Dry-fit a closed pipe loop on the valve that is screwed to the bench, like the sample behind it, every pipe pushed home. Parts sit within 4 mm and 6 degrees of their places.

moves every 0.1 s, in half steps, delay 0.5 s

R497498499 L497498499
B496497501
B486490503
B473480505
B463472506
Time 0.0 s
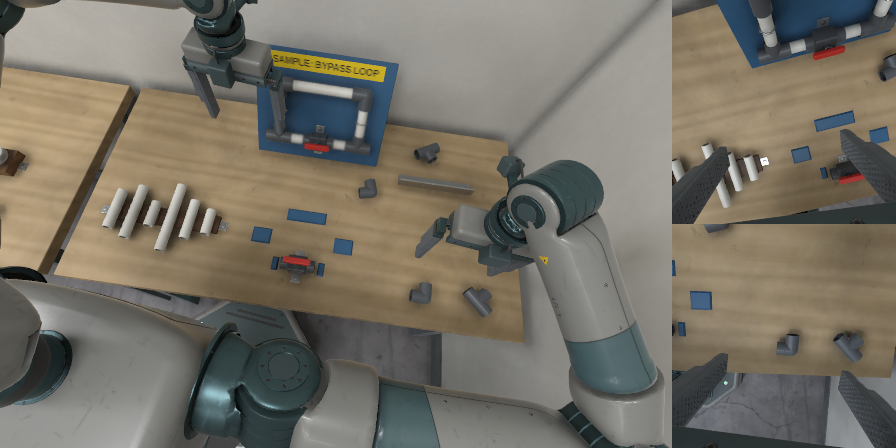C568 R565641289500600500597500476128e594611218 L463631358500600500597500476128e379573363

B458469507
B458469507
B464474506
B476482505
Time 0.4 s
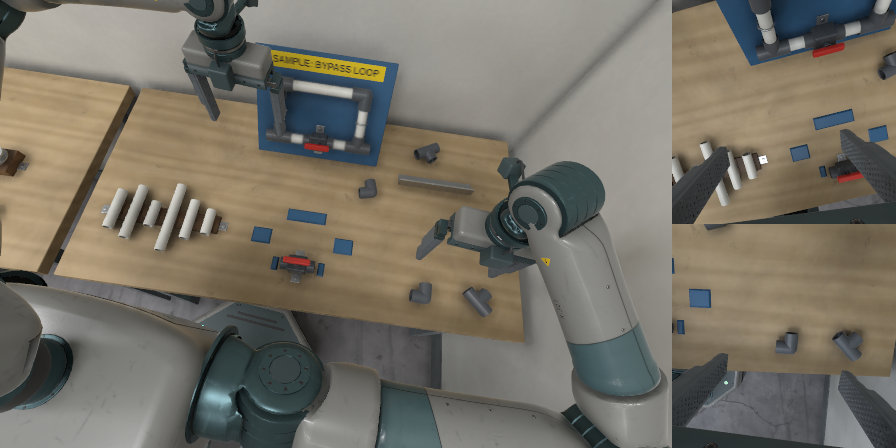C568 R567641285500600500597500477128e596611212 L464632353500600499597500477128e381572356

B490493503
hold
hold
hold
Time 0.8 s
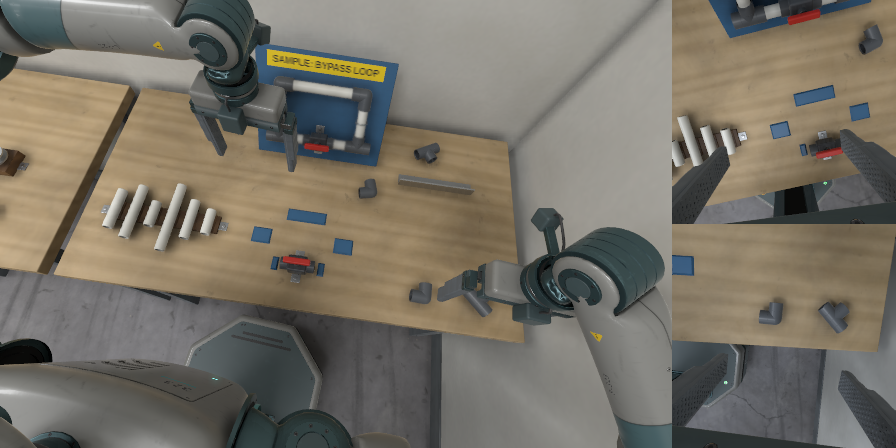C568 R575641267500600501598500478128e603611199 L471630333500600500598500478128e385572340

hold
hold
hold
hold
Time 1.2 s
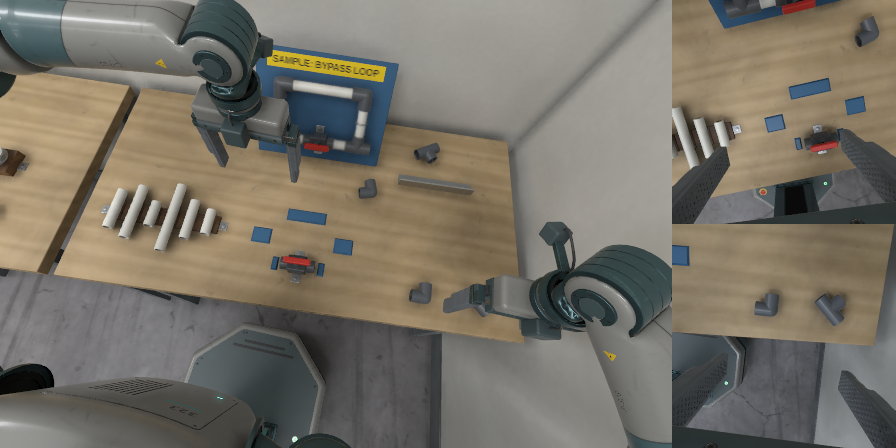C568 R575641265500600500598500479128e607613196 L471631331500600500598500479128e386573332

hold
hold
hold
hold
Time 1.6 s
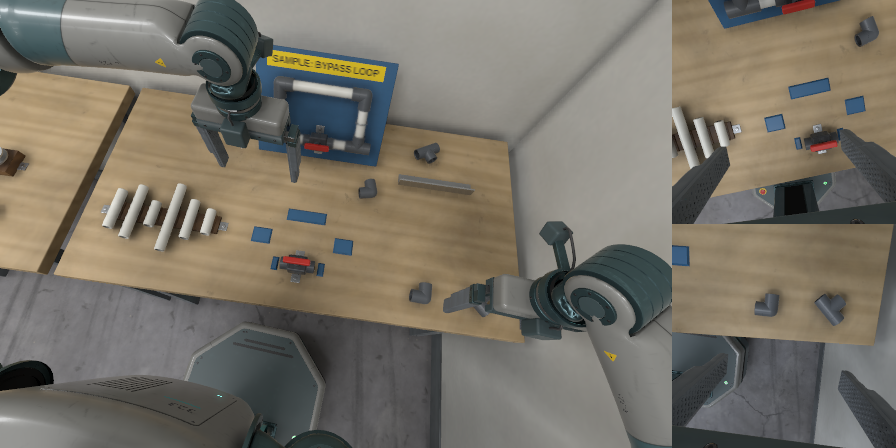C568 R576641264500600500598500479128e606611194 L472631329500600500598500479128e387572332

R505490490501504497460 L490508497
R513482483501510496460 L478522499
R530462464504520492460 L460546499500498500500
R543446447505530490460e475414403 L442568499500496500460
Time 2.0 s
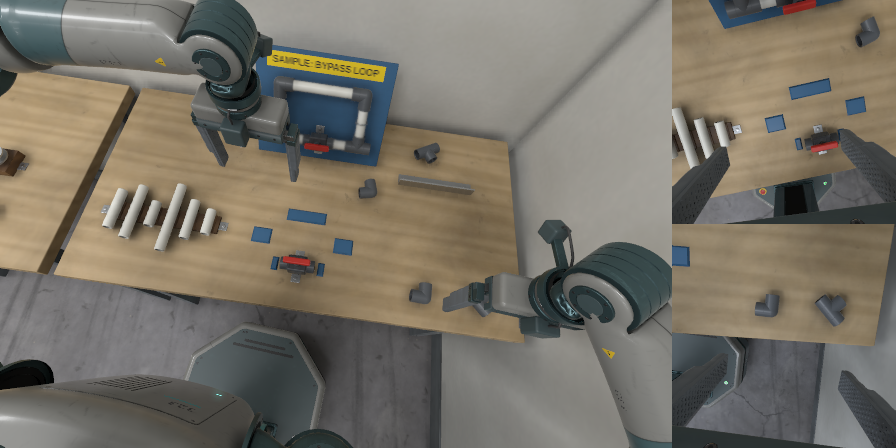C568 R576641264500600500598500479128e607611195 L471631330500600500598500479128e387573332

R555430426507538485465e455384372 L425588496500496500460
R560422411509542482500e436372351 L415600498500496500460
R560424403512544481500e417378345 L410606497500496500460
R558430399513544483500e404394345 L413606499500496500469
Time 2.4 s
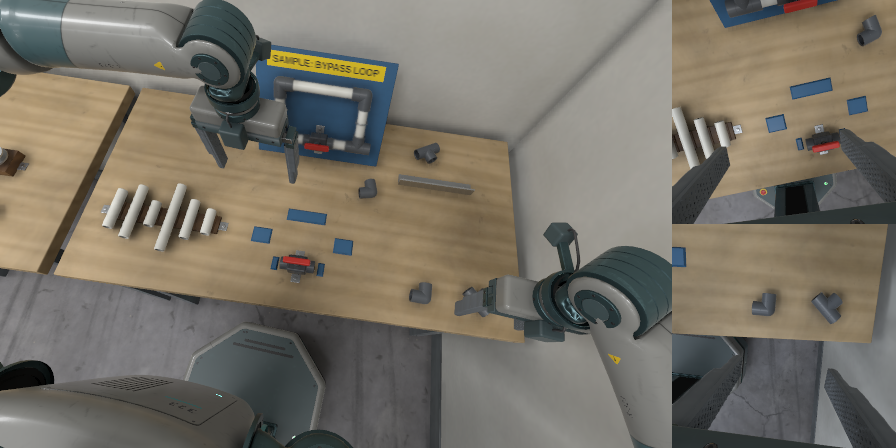C568 R578639262502600501597499475087e606608191 L469634330500600500598500479128e384574333

R556446394516544484500e389412346 L413608499500496500500
R557460389518546485500e390446354 L411610499500496500500
R558482391521546488500e398486366 L408612498500496500500
R558504397522546490500e411516383 L406612499500496500500
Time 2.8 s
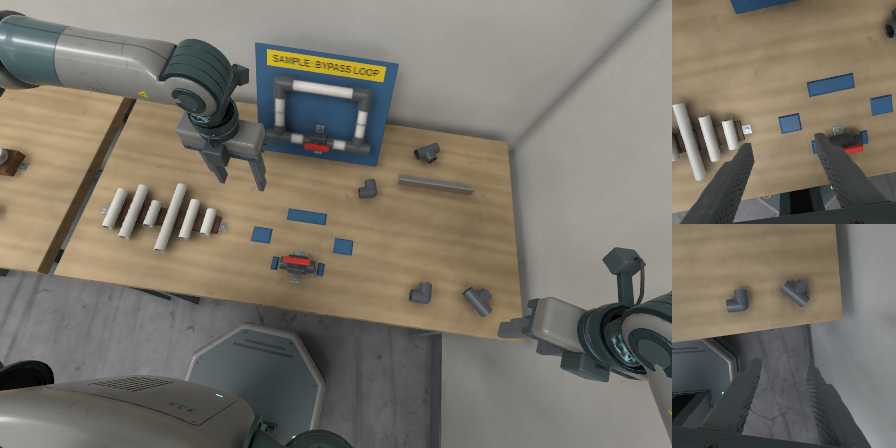C568 R587628250510599504589492454052e597589169 L457649330500600500598500482047e372583336

R564534416523546494500e429538404 L410608497500496500500
R569558436522546497500e456564428 L417600499500496500500
R573582460523546498500 L434582498500496500500
R575600478521548499500 L451558498
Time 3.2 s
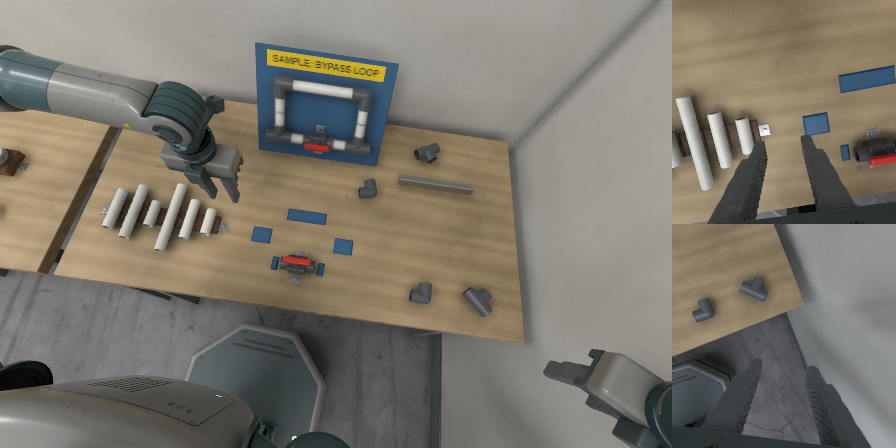C568 R595622235519598509576491436052e584579151 L446664330500600500599500483040e363591336

R573616492522548501500 L472534497
R567626498520548502500 L485516499
R556632502518548502500
R544634504517550505500e514540504
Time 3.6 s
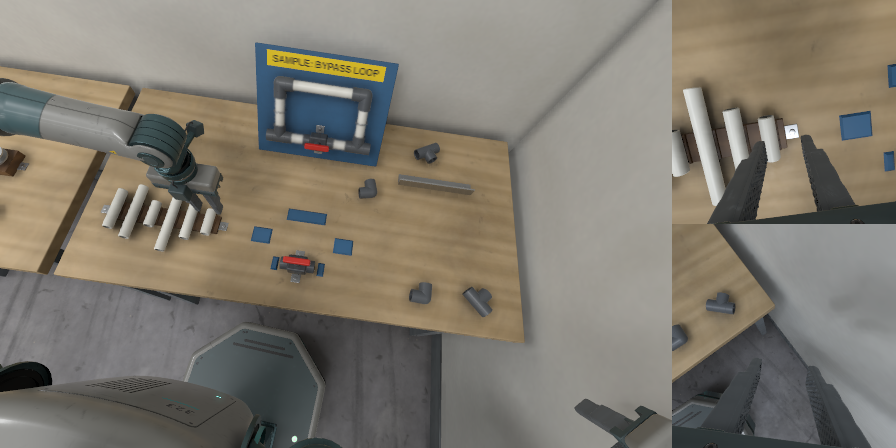C568 R606627223525596516557499418052e571584133 L432681330500600500599500486040e349602334

R530632507515550506500e515524507
R518628509515550507500
R506620511516548509500
R495610517517548511500
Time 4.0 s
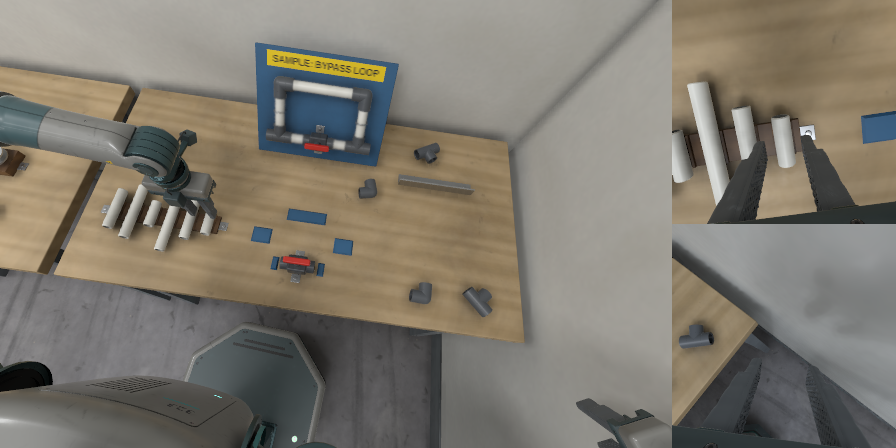C568 R618645221528594520534509407052e570593129 L427687330500600500599500487040e343607333

R489594529515548512500e535534528
R485580541513548514500e542534536
R482560559512548517500e554534553
R481544574512548517500e562530568
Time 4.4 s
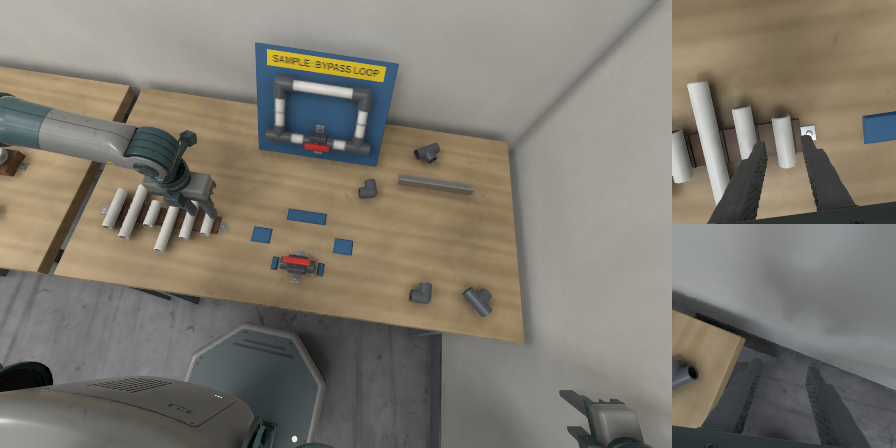C568 R623669222530593520504519402052e572599130 L427687330500600500599500487040e343607333

R480522589509546520500e570526586
R480508600505546521500e576524598 Le500496500
R476498608502546523500e579522612
R473490611498546524500e576520628
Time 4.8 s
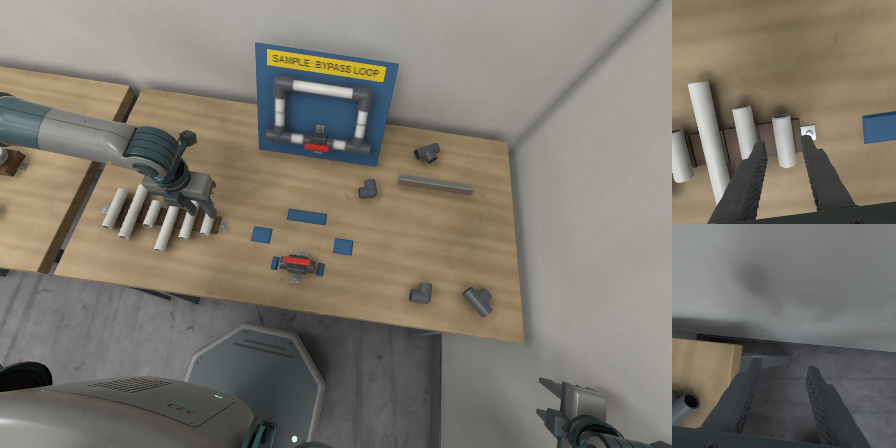C568 R621683228528594520477526406052e578604135 L427687330500600500599500487040e343607333

R468490609492544526500
R461490607488542527500
R454488600486538526500
R453490590485534524500
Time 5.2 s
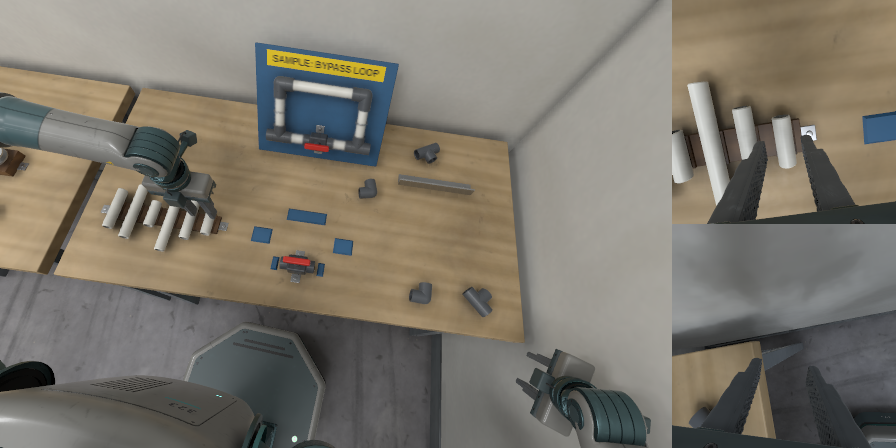C568 R619686243522596517451526417052e590608149 L427687330500600500599500487040e343607333

R459492571486526520500
R466492550488520515500
R478494529493512509500
hold
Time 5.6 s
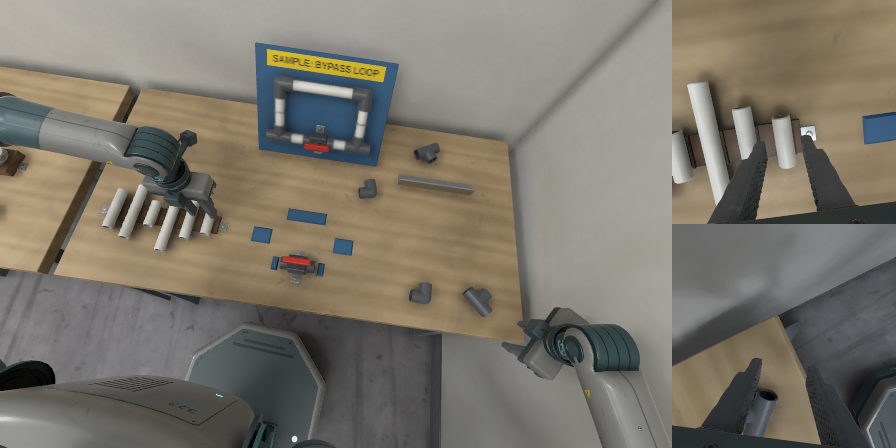C568 R614685260510599508430513430052e601611170 L427687330500600500599500487040e343607333

hold
hold
hold
R498498501
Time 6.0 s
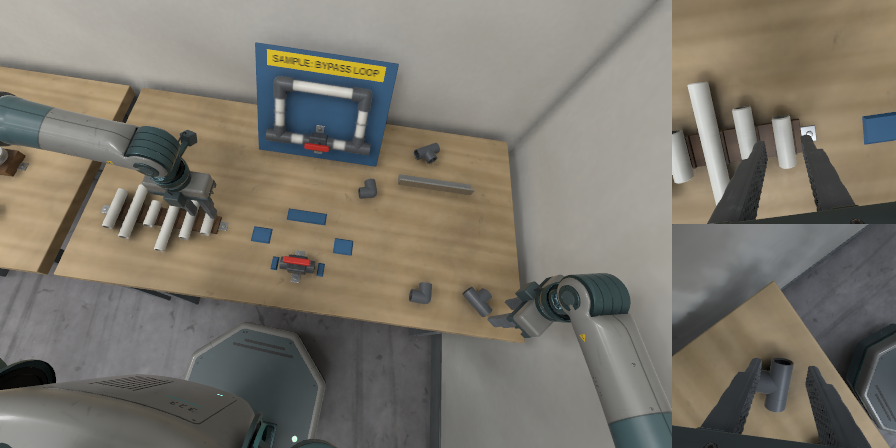C568 R609684270501600500421501439052e605613185 L427687330500600500599500487040e343607333

hold
L495498498
hold
hold
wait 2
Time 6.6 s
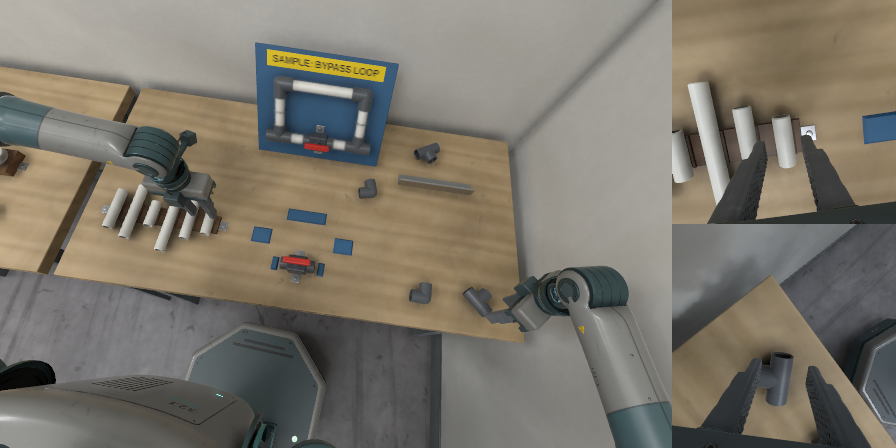C568 R608684271500600500420500440052e605614186 L427687330500600500599500487040e343607333

L499512498
L499526498
L499544498
L498554501
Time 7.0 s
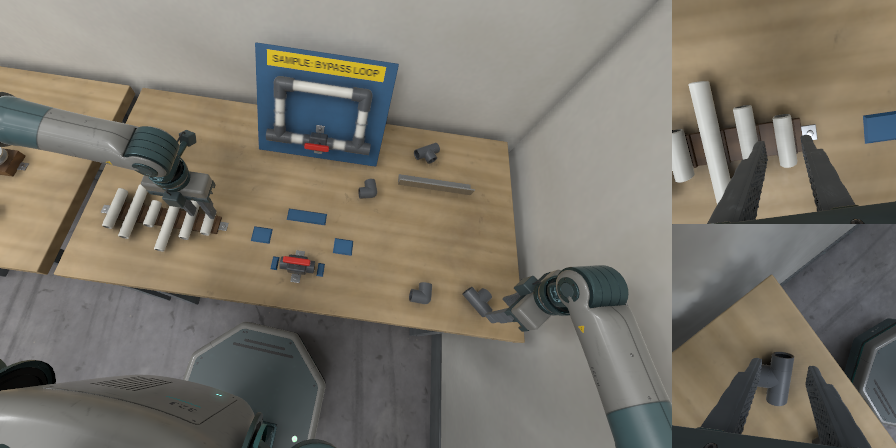C568 R608684271500600500420500440052e605614186 L427687330500600500599500487040e343607332

L500554500
L500548500
L500532500
L497518499
L497506499
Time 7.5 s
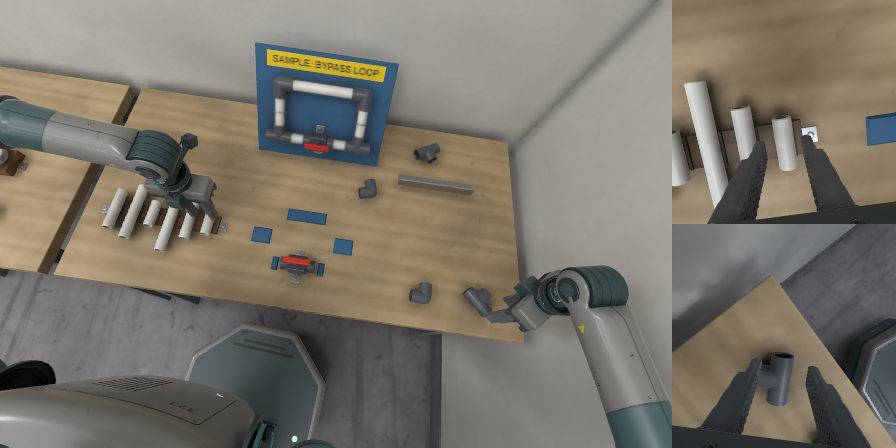C568 R608684271500600500420500440052e605614186 L427692330500600500599500487040e343610333

hold
hold
L497498499500500500460
hold
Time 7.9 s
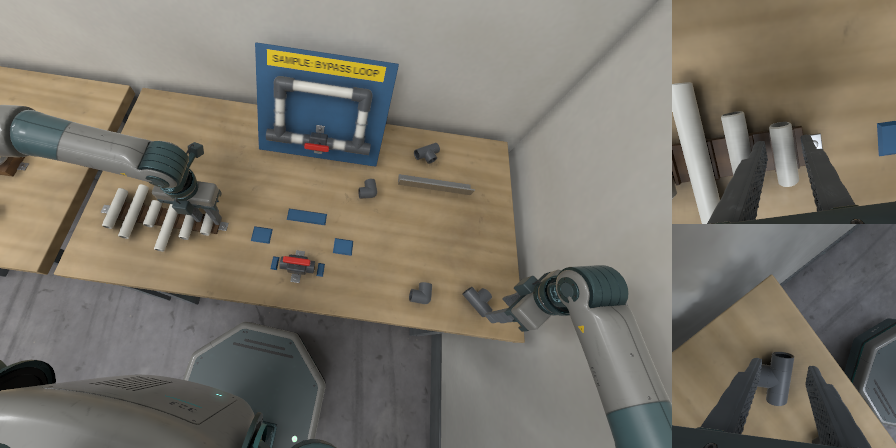C568 R608684271500600500420500440052e605614186 L427699330500600500599500487040e344615333

hold
hold
R497502499 L499492498
R497512499 L499480498
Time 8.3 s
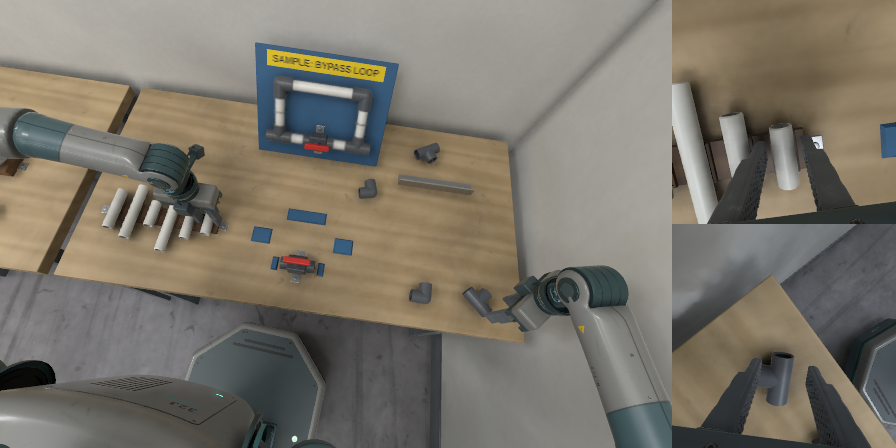C568 R608684271500600500420500440052e605614186 L427699330500600500599500487036e344615333

R497522499 L501456497500504500500
R497530499 L507428495500510500500e509452501
R497526499 L521412488500520500500
R497516499502500499500 L542410481500532500500
L564422471500542500500
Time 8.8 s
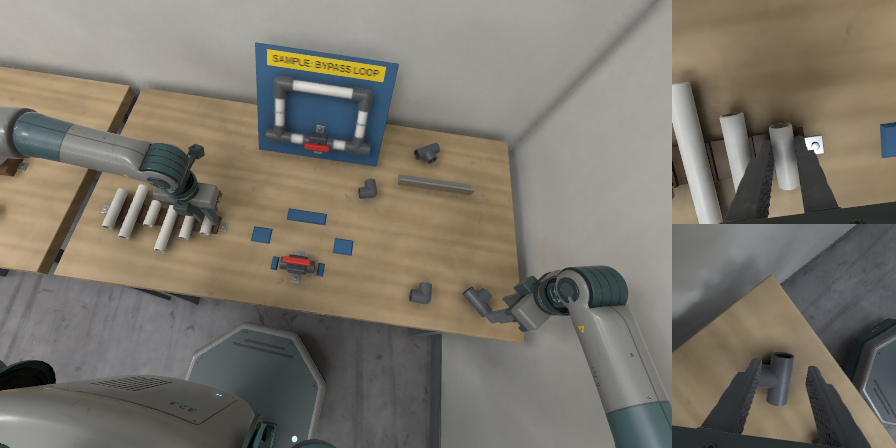C568 R608685271500600500420500440052e605614186 L427699330500600500599500487024e344614333

L581442466500548500500
L594460461500550500500
L600478459500550500500e612486525
L604488458499552498500e617492521
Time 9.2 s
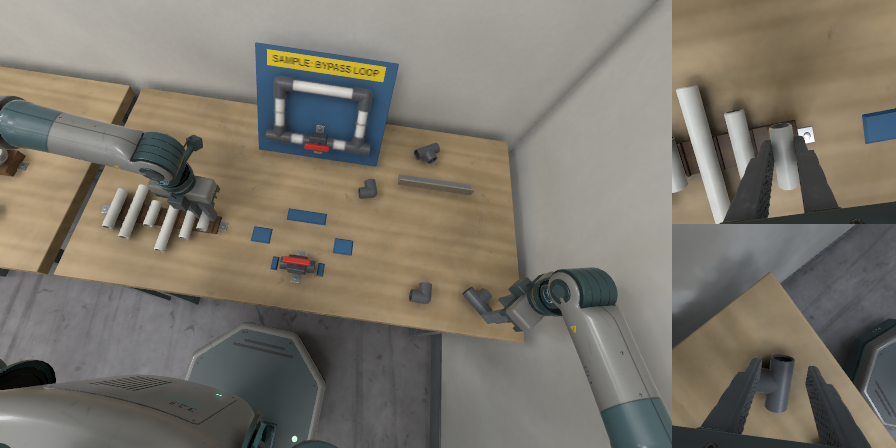C568 R608689271500600500420500440052e605614186 L430687329500600500598500478024e346606334

L603494456499552498500e620498516
L603498456499552498500e620502511
L603500456499550498500e616504506
L606498457499550498500
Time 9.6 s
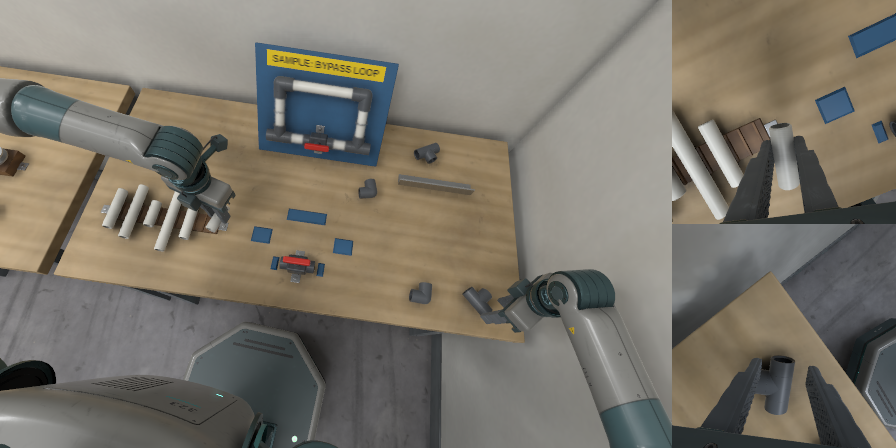C568 R608690271500600500420500440052e605614186 L444679324499600500588501453024e361602338

L606498457499550498500
L605498455500552500500
L603498456500552500500
L603500456502552499500
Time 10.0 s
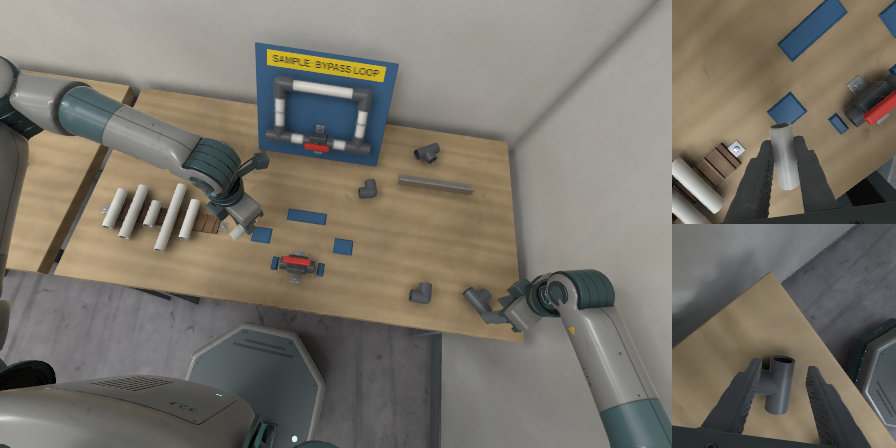C568 R608690271500600500420500440052e605614186 L459679318499600500574500433024e375601339

L605498455501552497500
L605500455501550497500
L603500456499550498500
L600512459499550498500e605514466
